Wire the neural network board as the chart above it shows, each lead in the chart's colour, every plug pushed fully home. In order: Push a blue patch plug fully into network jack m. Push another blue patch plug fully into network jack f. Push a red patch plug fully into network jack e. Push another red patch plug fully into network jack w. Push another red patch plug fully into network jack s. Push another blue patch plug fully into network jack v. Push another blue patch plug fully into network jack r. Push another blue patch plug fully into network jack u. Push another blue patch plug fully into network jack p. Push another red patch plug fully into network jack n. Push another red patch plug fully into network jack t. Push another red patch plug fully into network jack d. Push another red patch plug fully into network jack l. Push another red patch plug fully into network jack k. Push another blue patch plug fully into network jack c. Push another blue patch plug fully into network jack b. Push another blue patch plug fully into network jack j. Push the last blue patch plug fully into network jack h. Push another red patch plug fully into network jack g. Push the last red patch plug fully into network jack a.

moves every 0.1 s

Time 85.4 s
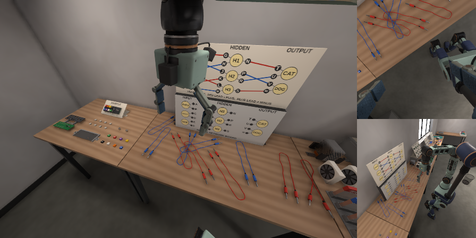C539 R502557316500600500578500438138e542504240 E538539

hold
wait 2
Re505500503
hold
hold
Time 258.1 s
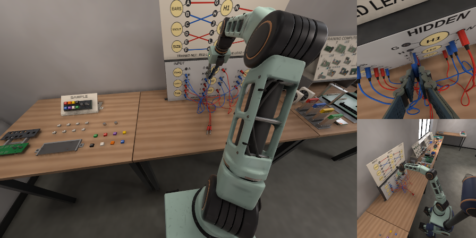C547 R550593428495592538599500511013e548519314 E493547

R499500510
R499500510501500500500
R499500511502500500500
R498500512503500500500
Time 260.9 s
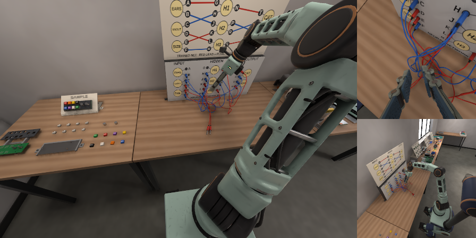C547 R552596397467593518547499588026e562515298 E493547

R500521465500460501500
R500522466500461500500
R499522466500461499500
R499523467499460499500
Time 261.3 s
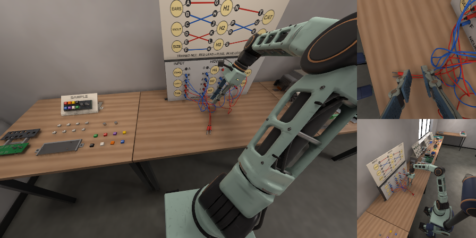C547 R551605381462593496488499599026e568518299 E493547

R500524466499460500500e513511506
R499524468500461500500
R500525468500461500500
R500526470500460500500
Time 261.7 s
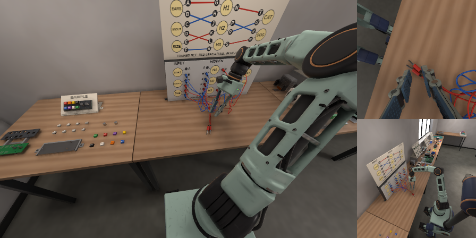C547 R551616367472592475433500574026e573522301 E493547

R501528471500461500500
R500529474500466499500
R500531477500471499500
R500527485500483500500
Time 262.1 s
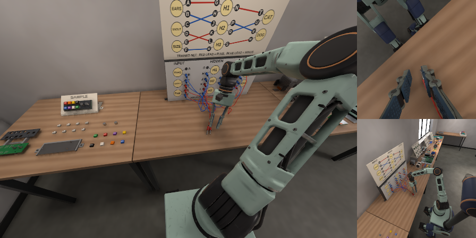C547 R551627356487593464406500534026e574524304 E493547

R500523491500493500500
R500513496500498500500
hold
hold
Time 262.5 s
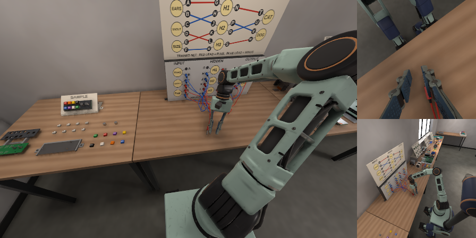C547 R551635353491592463403500523026e575526305 E493547

hold
R498504496
R496509492
R496513492
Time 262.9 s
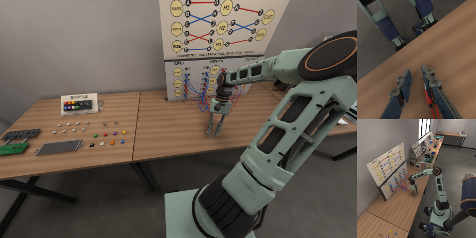C547 R550638351491592463403500523026e575526305 E493547

R496515494
R498514497500499500500
R500510500
R501505505
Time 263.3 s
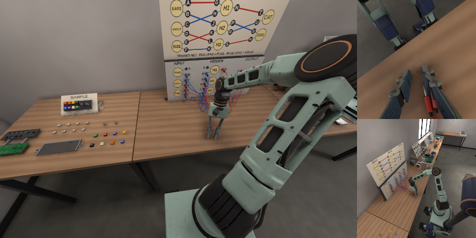C547 R549643350491592463402500522026e576528307 E493547

R502501508
R502500510
R502500511
R502500511
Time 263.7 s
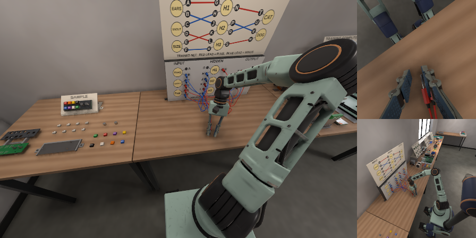C547 R550643354491592463403500522026e576530309 E493547

R503500509
R502500505
hold
hold
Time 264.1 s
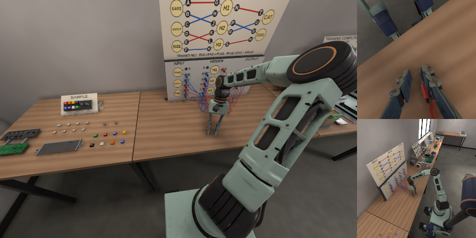C547 R551643356491592463403500522026e576531311 E493547

R500500500500500500474
hold
hold
hold
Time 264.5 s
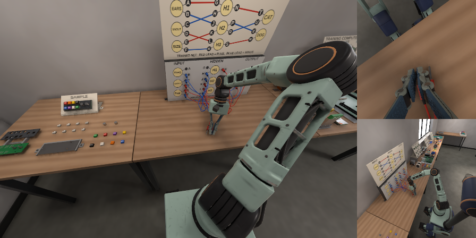C547 R551643356491592463403500522006e576531311 E493547

hold
hold
R503500499
R507499497
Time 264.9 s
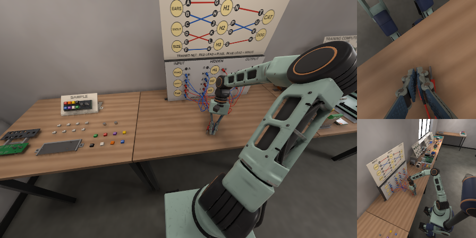C547 R552643356491592463403500522005e577531310 E493547

R511499496
R512500495
R509501496500500500520
hold
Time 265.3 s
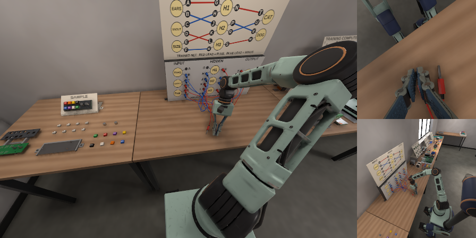C547 R556643354491592463403500522010e578530308 E493547

hold
R500500500
hold
hold
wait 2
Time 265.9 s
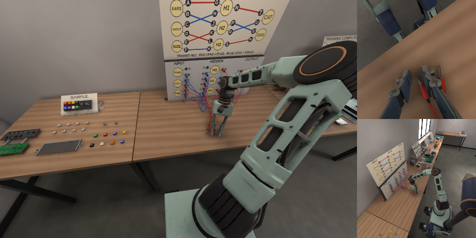C547 R556643354491592463403500522026e578530308 E493547

R500500509500496500500
R501500518500491500500
R500500523500488500500
R500500523501489499500
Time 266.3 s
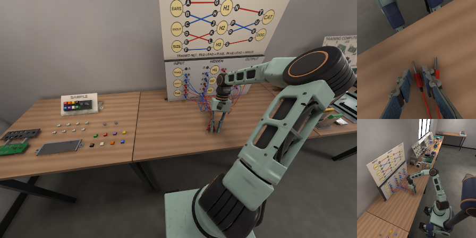C547 R556643362496592462400500509026e577534313 E493547

R500501518501493499500
R500501511500497500474
R500500506
hold
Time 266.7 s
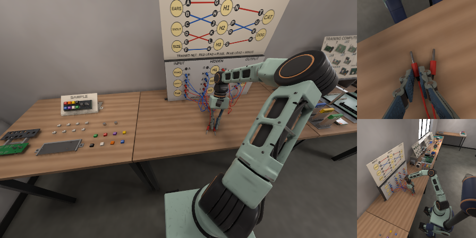C547 R556643366498592462400500504013e576537318 E493547

hold
hold
hold
R500498500
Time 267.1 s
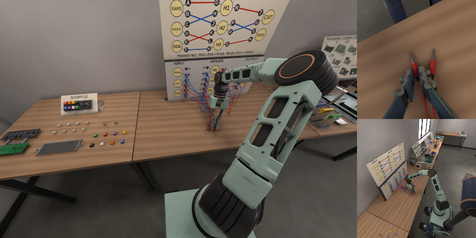C547 R556643366498593462400500505013e576537317 E493547

R500489500
R500478502500502500500
R499468505500511500500
R499463507500522500500e500490490
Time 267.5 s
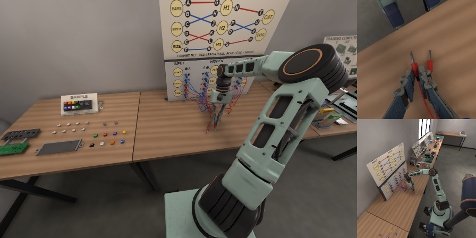C547 R556635367496593463401500512013e575533315 E493547

R499464510500531500500
R498469512499536501500
R497472515499538501500
R498473517500538500500
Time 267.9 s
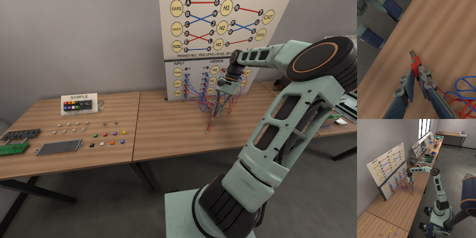C547 R555619374475593471424500565013e575529310 E493547

R498474519500538500500
R497475520500538501500
R498476521500538501500
R499476521500538500500
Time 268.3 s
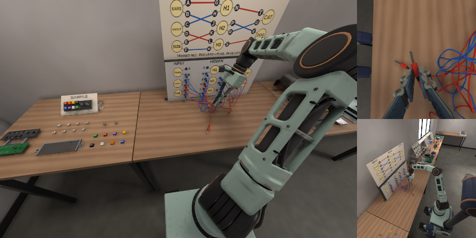C547 R554608383464593490473500596013e572524305 E493547

R498476522500538500500
R498477522500538500500
R498477522500538500500
R499477523500538500500
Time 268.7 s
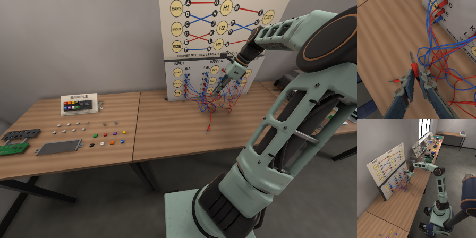C547 R553597392464593512531500595013e565517299 E493547

R499478523500538500500
R498479524500538501500
R498480524500538500500
R498481526500539500500
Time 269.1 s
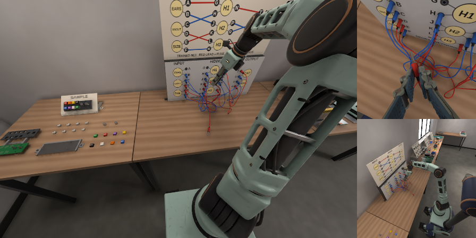C547 R553588403476593530578500562013e556512296 E493547

R498482527500538500500
R498484529500537500500
R497489531500528500500
R496494532500518500500
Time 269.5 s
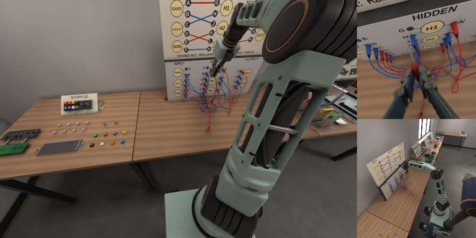C547 R552582416493593537598500519013e548512301 E493547

R498499527501508500500
R498502520501503500500
R499502510
R499501503
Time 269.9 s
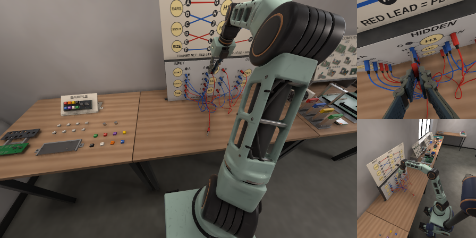C547 R551583423495593537599500514013e548516309 E493547

hold
hold
R499500505501502500500
R499500510502504500500
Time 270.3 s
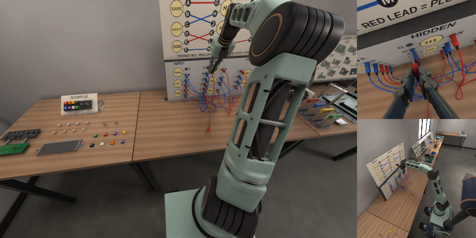C547 R551582424495592538599500513013e547516309 E493547

R498500511
R499500509
R500500508
R499500509501500500500
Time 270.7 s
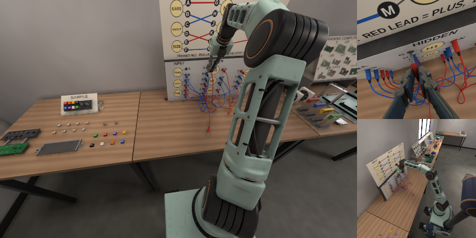C547 R550583429496592539599500511013e547519313 E493547

R498501511
R498500511502500500500
R498500512503500501500
R498500513
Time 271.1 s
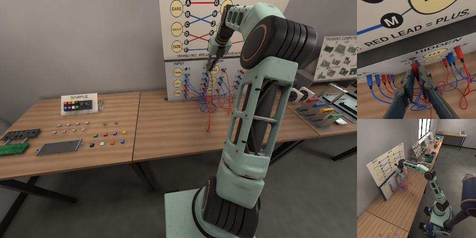C547 R549583433495591541599500511013e547521316 E493547

R498499513
R498499515
R498499516
R498499513
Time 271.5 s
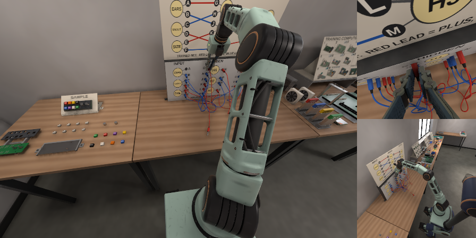C547 R549583436495592540599500511013e547524321 E493547

R499499506502501500500
R500499503501501500513
R500499501
R500499500501500500500
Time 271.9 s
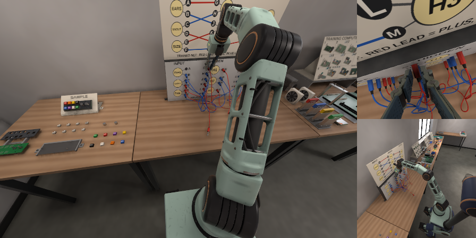C547 R549583436496592540599500511025e547525320 E493547

hold
hold
hold
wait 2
R501492491
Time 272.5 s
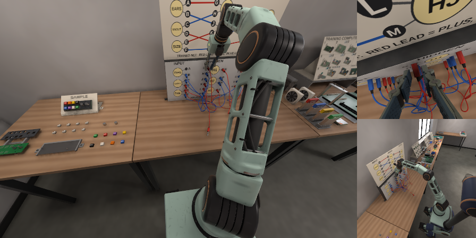C547 R549582436496591540599500511026e547524320 E493547

R503484480500499500500
R505482466500495500500e506478468
R506489457499488500500e509476460
R506496454499476499500e513481463
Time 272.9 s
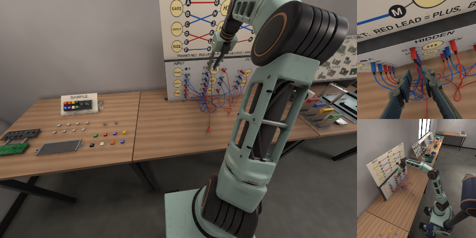C547 R551576422492591540598500520026e549515307 E493547

R504503457499466499500
R504511460499461500500
R502516463499460501500
R500521465499460500500
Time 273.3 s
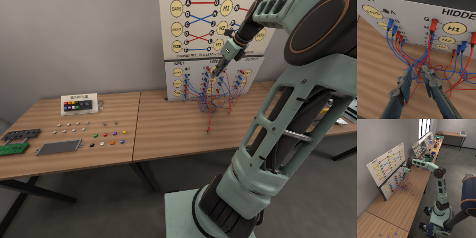C547 R552580404474592530573499568026e556512297 E493547

R499525467499460500500
R499527468499460500500
R499528469499461500500
R498529470500460500500
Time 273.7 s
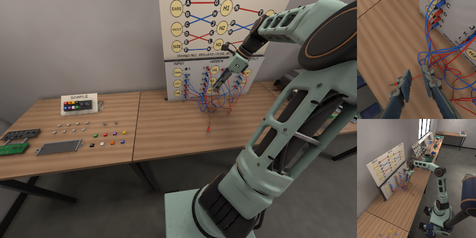C547 R552592390462592509521500598026e564515297 E493547

R499530472500461500500
R498531472499461499500
R498531474500462499500
R498533475500461500500
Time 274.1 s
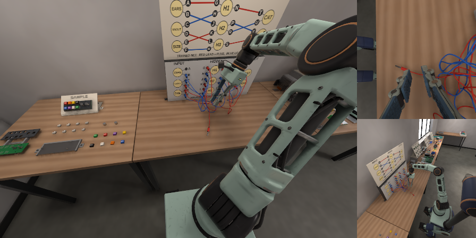C547 R551605377464592486462500593026e570520302 E493547

R499533476500461500500e510514512
R498534478500462499500e508513512
R498535480500462499500
R498536485500467499500
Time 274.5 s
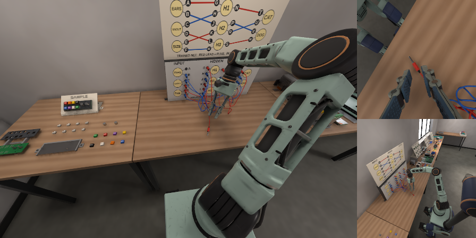C547 R550621368479592468417500555026e573526307 E493547

R498536490501474500500
R498531496501484500500
R499523501500494500500
R500513502
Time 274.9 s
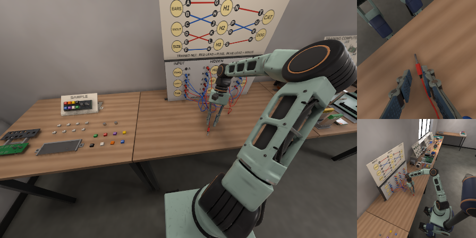C547 R550634365488592463405500531026e575532313 E493547

hold
R500500500501500499500
hold
hold
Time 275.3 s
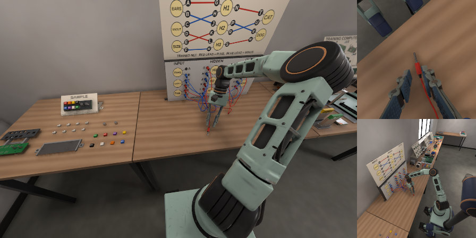C547 R549635366489593464405500531026e574532313 E493547

R498505499
R496512498
R496516499
R498515500500499501500
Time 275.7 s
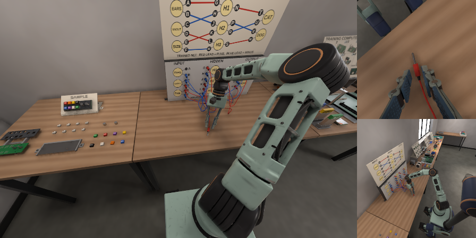C547 R548639365489593464405500531026e575533315 E493547

R499512500
R499508500500500500474
R500504500
hold
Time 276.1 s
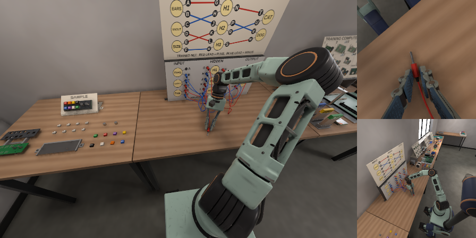C547 R548644365488592463405500530014e575535316 E493547

hold
R500500500
hold
R500498500
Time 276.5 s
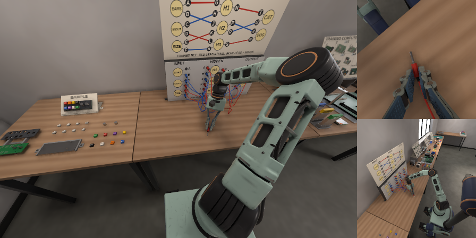C547 R548644365488592464405500530013e575535316 E493547

R499489501
R499477502500502500500
R497466505500511500500
R494460508500521500500
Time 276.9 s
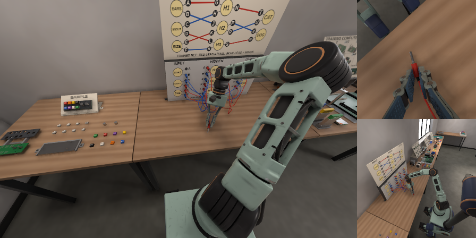C547 R547634366486593465407500537013e574531313 E493547

R492462511499530500500
R491466514499536501500
R489469516499538501500
R488469519500540500500
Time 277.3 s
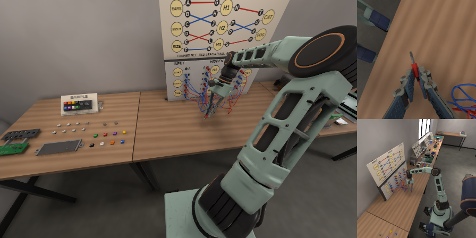C547 R543619372470592476438500578013e570524306 E493547

R486471521500539500500
R485473521500539501500
R484473521500539500500
R484474521500538500500
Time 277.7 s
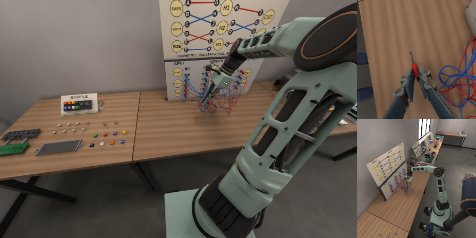C547 R537606381462593497493500600013e563515299 E493547

R483475522500538500500
R485476522500539500500
R484475523500539500500
R483476523500539500500
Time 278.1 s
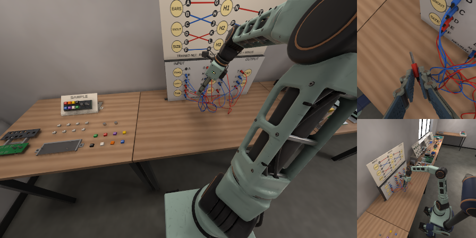C547 R530595391467593519550500587013e551509293 E493547

R483477524500539500500
R483478525500539500500
R484481527500539501500
R485483529500537501500
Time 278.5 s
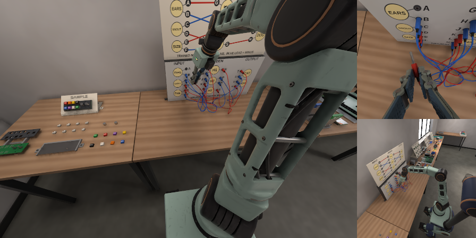C547 R522585403484593534590500543013e541507292 E493547

R485487531500528500500
R487493531500517500500
R492499526501508500500
R495502519
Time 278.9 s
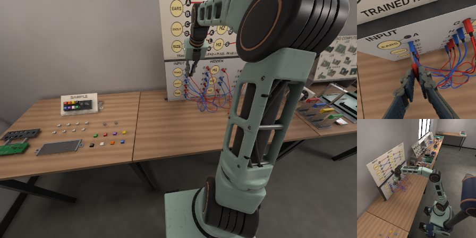C547 R517582415495593537599500515013e537511303 E493547

R498502510
hold
hold
hold
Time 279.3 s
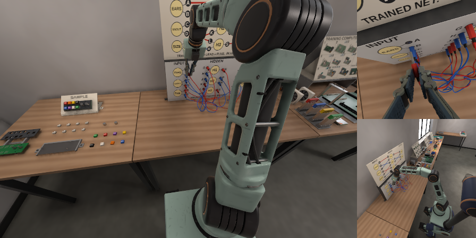C547 R517582418494592538599500515013e537512305 E493547

hold
R498500507500503500500
R497500513500505500500
R497501512
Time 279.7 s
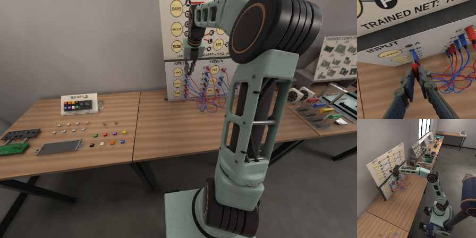C547 R516583421496593538599500511013e536514308 E493547

R499500509
R499499509
R498500510
R498500510501500500500e503507510
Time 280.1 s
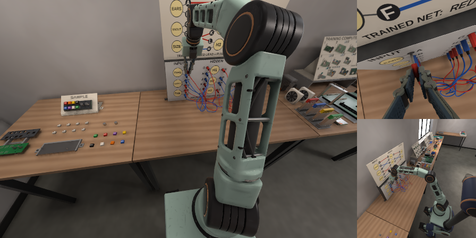C547 R515583425496593538599500511013e535517312 E493547

R499500511e503506508
R499500512502500501500
R498500514
R498499513503500500500
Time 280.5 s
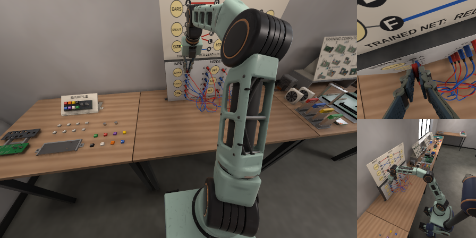C547 R514583429496592538599500511013e536519317 E493547

R498499515
R498500515
R499499513
R499499507502501500500
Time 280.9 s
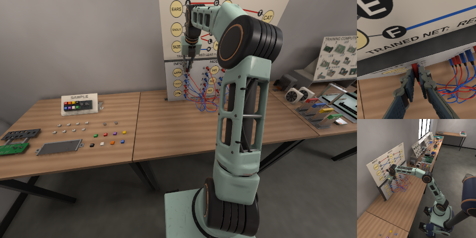C547 R514583432496592538599500512012e535522320 E493547

R500499503501501500513
R500499501
R500499500500501500500
hold
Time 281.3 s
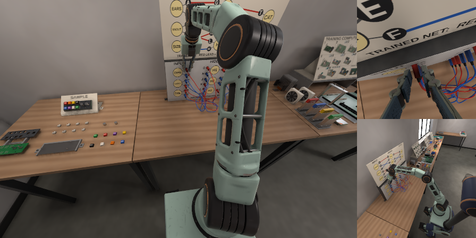C547 R514583431496593538599499511026e535521319 E493547

hold
R501500500
hold
hold
